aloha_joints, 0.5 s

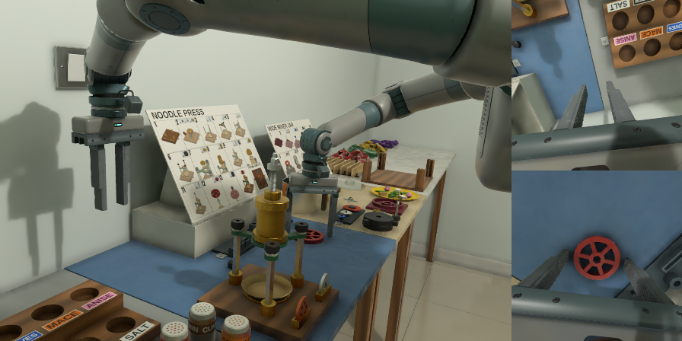R joints 71 51 -100 111 69 -72 127, 517 -282 21, 0 0 -100, 88 47 0, 108. L joints 100 25 -118 66 -71 72 -151, 753 227 194, 0 0 -100, 12 99 0, 38. Torso joints 784. Base. Camera 151 808 449, 44 -87 -22, -89 -46 5
[1.737, 0.432, -2.066, 1.151, -1.245, 1.250, -2.636, 0.30, 1.242, 0.890, -1.747, 1.934, 1.204, -1.251, 2.209, 0.85, 0.784, 0.000, 0.000, 0.000]

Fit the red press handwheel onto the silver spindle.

[1.737, 0.432, -2.066, 1.150, -1.245, 1.250, -2.636, 0.30, 1.229, 0.885, -1.749, 1.920, 1.194, -1.240, 2.205, 0.55, 0.785, 0.000, 0.000, 0.000]
